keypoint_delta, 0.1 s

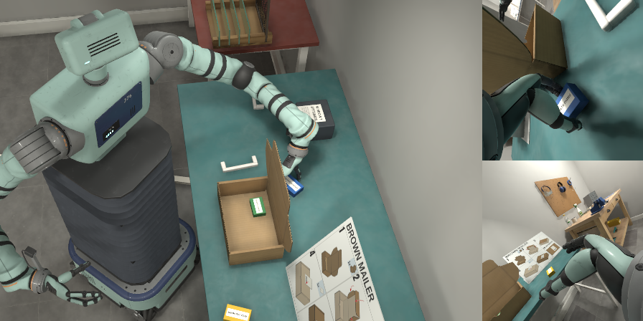R -344 1388 606, 90 11 41, 42 -9 -90, 81, tips 13 -10 103, 18 89 104, 3 90 105. L 201 1546 1012, 29 94 -18, 72 -9 69, 63, tips 13 -1 104, 17 -77 105, 3 -77 105. Base. Camera 1563, 2 81 58, 100 -3 0

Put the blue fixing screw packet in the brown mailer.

R501500500 L500501500495501495506500505t500493500i501505500m500506500 B500500500
